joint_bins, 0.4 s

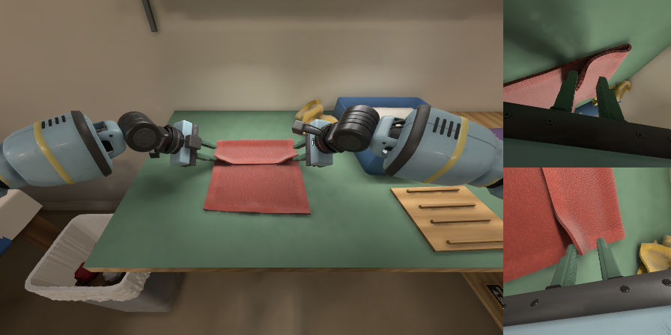R joints 117 41 -88 97 64 -53 -30, 659 -139 42, 55 32 -77, 82 -3 58, 28. L joints 118 42 -92 91 88 -36 125, 662 121 41, 46 -58 -67, 82 -2 58, 28. Torso joints 310. Base. Head 0 45. Camera 225 0 413, 71 0 -71, 0 -100 0

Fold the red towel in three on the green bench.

143 137 125 144 147 108 132 72 142 139 127 148 128 106 148 71 127 128 128 128 128 128
